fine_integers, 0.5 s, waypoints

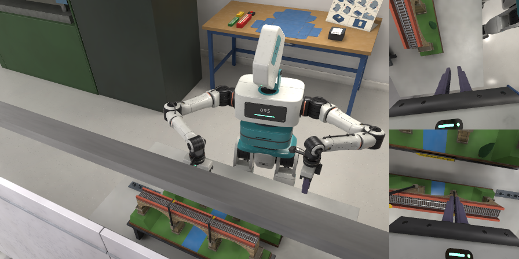R 523 -229 199, 2 -1 -100, -17 -99 0, 5. L 440 239 223, 0 0 -100, -98 18 0, 21. Base. Camera 1513 180 1444, -71 -29 -64, -32 94 -8
52277,-22949,19863,31265,-2667,338,511,43980,23911,22308,-20133,24108,35,2146,0,0,0

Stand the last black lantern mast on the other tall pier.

52179,-22931,19464,31256,-2702,336,2011,43988,23922,22303,-20133,24108,35,2146,2,9,3
